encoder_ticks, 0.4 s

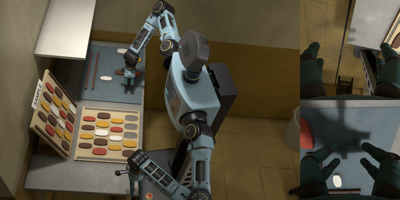R joints 47 101 -98 128 60 -46 -39, 230 -396 62, 0 1 -100, 22 98 1, 44, tips 18 -30 131, 19 30 131, -19 30 131, -19 -30 131. L joints 35 80 -55 136 -110 83 -35, 322 271 171, 0 0 -100, 0 -100 0, 112, tips 19 66 131, 19 -66 131, -19 -66 131, -19 66 131. Torso joints 800. Base. Camera 524 829 1628, -20 -55 -81, -97 20 11
2579,3199,931,3506,2726,1523,1609,44,18,-30,131,19,30,131,-19,30,131,-19,-30,131,2451,2955,1420,3598,796,2990,1649,112,19,66,131,19,-66,131,-19,-66,131,-19,66,131,800,0,0,2048

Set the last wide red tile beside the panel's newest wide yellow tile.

2569,3306,861,3394,2867,1663,1344,44,18,-30,131,19,30,131,-19,30,131,-19,-30,131,2451,2954,1420,3597,796,2991,1649,112,19,66,131,19,-66,131,-19,-66,131,-19,66,131,800,0,0,2048
